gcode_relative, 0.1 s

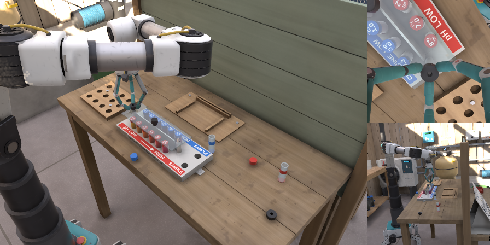R 415 -188 89, 0 0 -100, -3 100 0, 22, tips 0 -17 199, 16 9 199, -14 9 199. Base. Camera -363 -824 814, 68 37 -64, 45 -89 -4

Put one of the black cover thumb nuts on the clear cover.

G91 G1 X-0.1 Y0.4 Z-0.1 A0.0 B0.0 C10.1 S23.5
M100 (index) 1.2 0.1 -0.2
M100 (middle) -1.0 0.7 -0.2
